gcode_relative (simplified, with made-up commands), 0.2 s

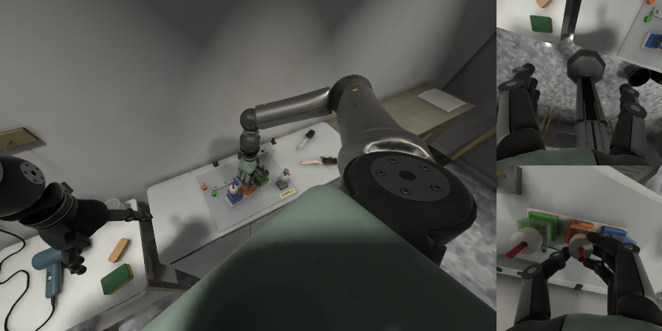R 450 -326 122, -2 3 -100, -23 97 4, 28, tips 0 -21 144, 23 20 146, 0 25 147, -23 12 144. L 391 124 381, 0 0 -100, 0 -100 0, 126, tips 0 76 145, 23 -74 147, 0 -74 147, -23 -74 147. Base. Head -39 53. Camera 113 -48 802, 46 -38 -80, -63 -78 0

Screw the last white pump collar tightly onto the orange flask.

T1 G91 G1 X-0.8 Y0.0 Z-0.2 A0.0 B-0.1 C-25.0 S13.2
